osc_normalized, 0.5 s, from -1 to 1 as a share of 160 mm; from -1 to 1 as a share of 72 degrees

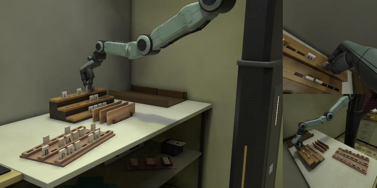R 891 -69 145, -3 -2 -100, 100 -2 -3, 0, tips 20 44 149, 22 67 151, 8 53 78, -13 51 69. Base. Camera -456 1198 477, 59 -78 -20, -80 -60 1

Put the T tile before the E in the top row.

[-0.002, 0.000, -0.042, 0.000, 0.000, 0.000, 1.00, -0.010, -0.041, 0.008, -0.006, 0.047, 0.013, 0.000, 0.000, 0.000, 0.000, 0.000, 0.000, 0.000, 0.000, 0.000]
